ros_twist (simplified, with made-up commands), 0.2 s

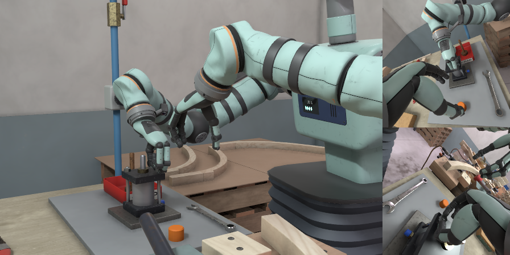R 501 0 112, -1 0 -100, -21 98 0, 6, tips 14 23 91, 16 46 93, 6 37 62. L 456 132 200, -19 -17 -97, -66 75 0, 60, tips 12 -3 104, 20 -76 105, 5 -75 105. Base. Camera 705 865 346, -30 -94 -15, -95 31 0

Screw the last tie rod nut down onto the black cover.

right_twist: {linear: {x: 0.001, y: -0.003, z: -0.002}, angular: {x: -0.02, y: -0.03, z: -1.23}}
right_gripper: {position: 0.000}
right_thumb: {thumb_x: 0.005, thumb_y: 0.034, thumb_z: -0.012}
right_index: {index_x: 0.005, index_y: -0.020, index_z: -0.014}
right_middle: {middle_x: 0.000, middle_y: 0.000, middle_z: -0.009}
left_twist: {linear: {x: 0.000, y: 0.000, z: 0.000}, angular: {x: 0.00, y: 0.00, z: 0.00}}
left_gripper: {position: 0.060}
left_thumb: {thumb_x: 0.000, thumb_y: 0.000, thumb_z: 0.000}
left_index: {index_x: 0.000, index_y: 0.000, index_z: 0.000}
left_middle: {middle_x: 0.000, middle_y: 0.000, middle_z: 0.000}
cmd_vel: {linear: {x: 0.000, y: 0.000}, angular: {z: 0.00}}
